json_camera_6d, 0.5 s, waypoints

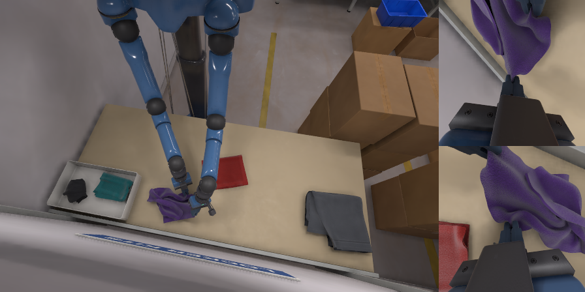R -185 253 1136, 9 75 66, -92 31 -23, 5. L -127 334 1044, -34 73 59, 83 -5 55, 4. Base. Camera 1186, 0 -42 -91
{"right": {"position": [-0.185, 0.253, 1.136], "rotation": [0.377, 0.585, -0.718, -0.922, 0.310, -0.231], "gripper": 0.005}, "left": {"position": [-0.127, 0.334, 1.044], "rotation": [-0.435, -0.680, 0.591, 0.833, -0.054, 0.551], "gripper": 0.004}, "base": [0.000, 0.000, 0.000]}

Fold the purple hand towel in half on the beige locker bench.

{"right": {"position": [-0.209, 0.223, 1.092], "rotation": [0.572, 0.525, -0.631, -0.820, 0.373, -0.434], "gripper": 0.003}, "left": {"position": [-0.121, 0.322, 1.019], "rotation": [-0.596, -0.613, 0.518, 0.771, -0.259, 0.581], "gripper": 0.003}, "base": [0.000, 0.000, 0.000]}
